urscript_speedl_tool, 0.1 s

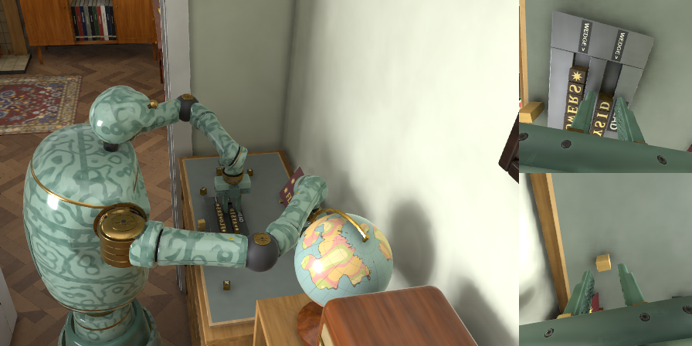R 186 1027 1090, 0 100 0, -91 0 -42, 35. L -36 1050 1277, -1 100 0, 98 1 21, 29. Base. Camera 1941, 3 58 82, 100 -5 0

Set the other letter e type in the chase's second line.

speedl(in_tool([0.000, 0.000, 0.000, 0.00, 0.00, 0.00]), a=5) # right
rq_move(174) # right
speedl(in_tool([0.002, 0.002, -0.071, 0.00, 0.00, 0.00]), a=5) # left
rq_move(176) # left
set_base([0.000, 0.000, 0.00])
